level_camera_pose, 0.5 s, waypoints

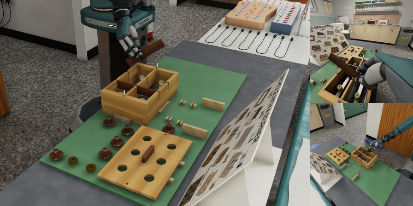R -41 496 1123, 58 77 -26, -43 2 -90, 1, tips 15 40 125, 24 55 126, 7 56 125. Base. Camera 664, 2 53 85, 100 -3 0
R490624531558577474457502410001t500500500i500500500m500500500 B500500500

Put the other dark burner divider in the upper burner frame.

R486625526559575470452503412000t503508497i499496499m500497499
